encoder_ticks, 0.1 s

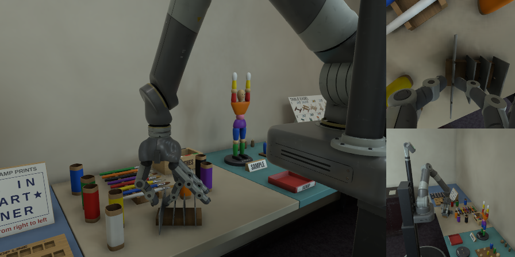R joints -84 43 -39 121 40 40 116, 348 349 66, 0 0 -100, -46 -89 0, 11, tips 0 -19 176, 30 123 159, 0 16 178, -30 122 159. Torso joints 746. Base. Camera -312 592 403, 87 -45 -20, -46 -89 0
1088,2538,1599,3421,2504,2502,3362,11,0,-19,176,30,123,159,0,16,178,-30,122,159,746,0,0,2048

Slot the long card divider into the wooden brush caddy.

1089,2538,1601,3422,2508,2498,3360,2,0,-14,176,30,125,156,0,12,179,-30,125,156,746,0,0,2048
